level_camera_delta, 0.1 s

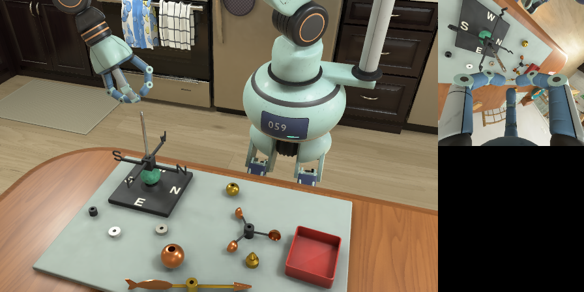R -186 431 775, 46 87 -16, 83 -49 -28, 19, tips 0 -19 132, 15 9 132, -15 9 132. Base. Camera 720, 0 59 81, 100 1 0

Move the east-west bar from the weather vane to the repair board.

R500506500500500500491t500502499i497498498m503498498
